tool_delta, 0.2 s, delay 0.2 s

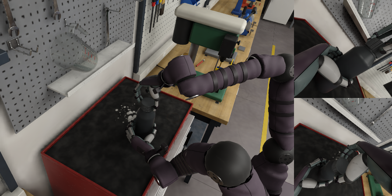R 72 599 669, 2 100 0, -73 1 69, 59, tips 15 5 140, 24 79 140, 6 79 140, -9 33 70, -22 32 62. L 73 721 671, 13 1 99, 99 0 -13, 71, tips 15 1 140, 21 -84 141, 4 -85 141, -12 -85 135, -28 -83 120. Camera 826, 8 65 76, 99 -12 0

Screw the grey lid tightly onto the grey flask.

R500500499499501486486t500512500i500488500m500488500r500500500l500500499 L500500500500500500485t500469498i499516498m500510499r500505499l500501500
